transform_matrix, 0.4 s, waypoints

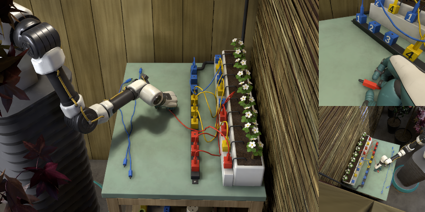R 484 -276 -4, 16 41 -90, 93 -35 0, 13, tips 18 27 106, 17 67 108, 6 43 74, -10 40 66, -21 39 59. Base. Camera -593 -1267 1242, 55 52 -65, 66 -75 -4
matrix: 0.317 0.935 0.159 0.484 0.840 -0.355 0.410 -0.276 0.439 0.004 -0.898 -0.004; gripper: 0.013; thumb: 0.018 0.027 0.106; index: 0.017 0.067 0.108; middle: 0.006 0.043 0.074; ring: -0.010 0.040 0.066; little: -0.021 0.039 0.059
base: 0.000 0.000 0.000

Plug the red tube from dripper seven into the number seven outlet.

matrix: 0.319 0.935 0.157 0.483 0.840 -0.356 0.409 -0.276 0.438 0.001 -0.899 -0.006; gripper: 0.005; thumb: 0.018 0.032 0.106; index: 0.018 0.062 0.108; middle: 0.006 0.044 0.074; ring: -0.010 0.041 0.065; little: -0.021 0.039 0.060
